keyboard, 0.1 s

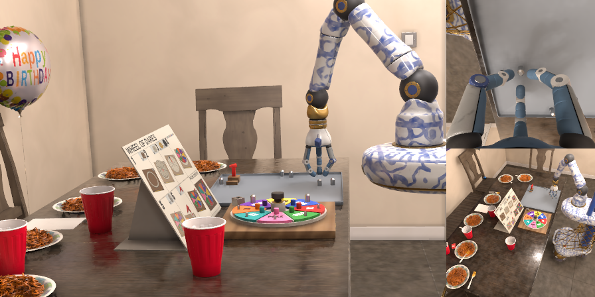R 299 480 2372, 0 100 0, -79 0 62, 27, tips 0 -21 146, 19 10 146, -19 11 146. Base. Camera 1292, -1 16 99, 100 5 0

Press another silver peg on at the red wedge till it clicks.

> f2 x1 index -1 -1 0 middle 1 0 0
